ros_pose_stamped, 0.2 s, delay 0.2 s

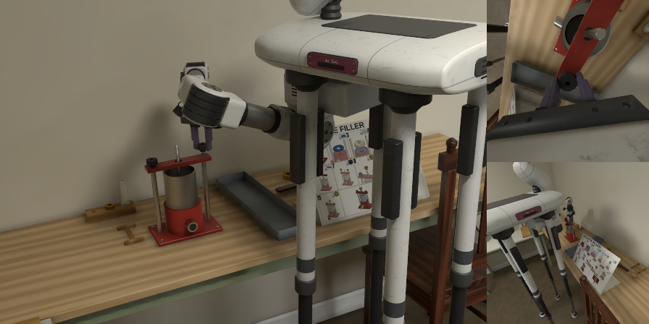R 564 129 270, 0 0 -100, 93 37 0, 33. Base. Camera -789 1124 894, 70 -60 -38, -66 -75 -5
pose: {position: {x: 0.5636, y: 0.1294, z: 0.2700}, orientation: {x: -0.560, y: -0.828, z: 0.001, w: 0.001}}
gripper: {position: 0.0327}
base: {forward: 0.0000, left: 0.0000, turn_left: 0.000}

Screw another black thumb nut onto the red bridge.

pose: {position: {x: 0.5637, y: 0.1296, z: 0.2610}, orientation: {x: -0.560, y: -0.828, z: 0.001, w: 0.001}}
gripper: {position: 0.0217}
